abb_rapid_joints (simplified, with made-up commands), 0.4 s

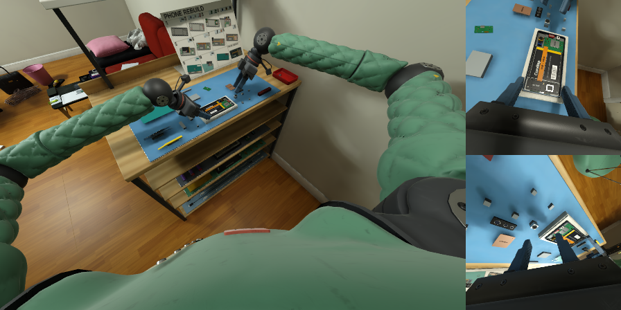R joints 77 53 -78 101 -72 71 -36, 778 -197 68, -6 55 -83, -98 14 17, 48. L joints 62 42 -70 121 65 -58 10, 684 -19 39, 28 -62 -73, -91 -41 0, 75. Torso joints 577. Base. Camera 129 -19 504, 54 -13 -83, -24 -97 0
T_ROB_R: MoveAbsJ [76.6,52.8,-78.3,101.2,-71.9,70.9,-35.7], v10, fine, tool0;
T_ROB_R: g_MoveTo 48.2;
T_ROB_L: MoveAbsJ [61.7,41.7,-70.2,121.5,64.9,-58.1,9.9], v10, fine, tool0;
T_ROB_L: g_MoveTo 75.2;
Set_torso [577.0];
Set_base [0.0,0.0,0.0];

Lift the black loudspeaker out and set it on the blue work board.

T_ROB_R: MoveAbsJ [72.7,48.3,-75.8,104.4,-65.9,68.2,-49.2], v300, fine, tool0;
T_ROB_L: MoveAbsJ [61.6,41.5,-70.7,121.1,64.6,-58.5,9.8], v20, fine, tool0;
T_ROB_L: g_MoveTo 69.7;
Set_base [0.1,0.0,0.0];
